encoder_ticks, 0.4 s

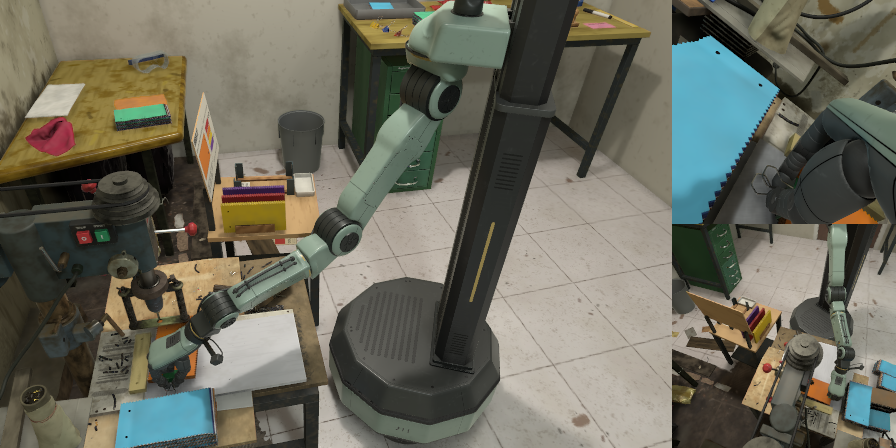R joints -48 33 48 -23 -43 34, 596 518 473, 10 5 -99, 90 43 11, 0, tips 21 46 148, 22 65 149, 8 54 78, -14 51 69. Torso joints 379. Base. Camera 60 1142 1561, 16 -77 -62, -97 -23 3
1501,2429,2595,1790,1561,2433,0,21,46,148,22,65,149,8,54,78,-14,51,69,379,0,0,2048

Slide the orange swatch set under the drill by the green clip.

1494,2437,2581,1778,1567,2375,0,21,56,145,24,55,146,8,54,76,-14,52,68,379,0,0,2048
